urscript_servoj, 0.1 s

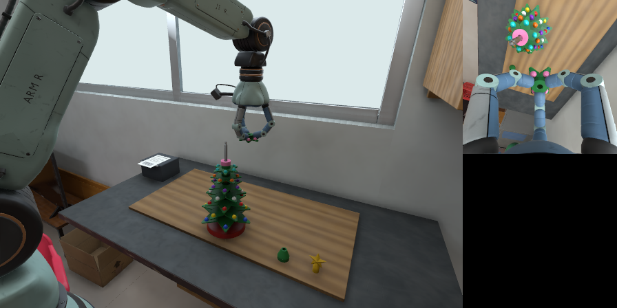R joints 9 17 83 1 73 -10, 498 -75 280, -1 0 -100, 100 1 -1, 19, tips 0 -18 132, 16 8 132, -15 8 132. Torso joints 278. Base. Camera -35 -435 482, 73 58 -36, 62 -78 0
servoj([0.1504, 0.2905, 1.4532, 0.0156, 1.2699, -0.1684])
rq_move(221)
set_thumb([0.000, -0.018, 0.132])
set_index([0.016, 0.008, 0.132])
set_middle([-0.015, 0.008, 0.132])
set_torso([0.278])
set_base([0.000, 0.000, 0.0000])

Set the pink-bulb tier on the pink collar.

servoj([0.1523, 0.2466, 1.4771, 0.0175, 1.2955, -0.3356])
rq_move(247)
set_thumb([0.000, -0.014, 0.130])
set_index([0.008, 0.004, 0.127])
set_middle([-0.007, 0.004, 0.128])
set_base([0.000, 0.000, -0.0001])
